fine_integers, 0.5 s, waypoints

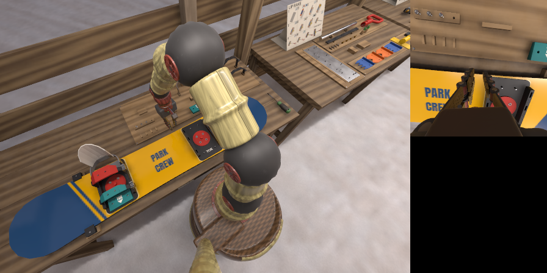R 543 6 87, 0 -1 -100, 7 -100 1, 22. Base. Camera 30 153 867, 38 -28 -88, -59 -81 0
54292,572,8697,31309,1064,-52,2193,0,0,0

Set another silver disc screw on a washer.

68403,10095,6942,31336,-965,107,2175,2,-2,2
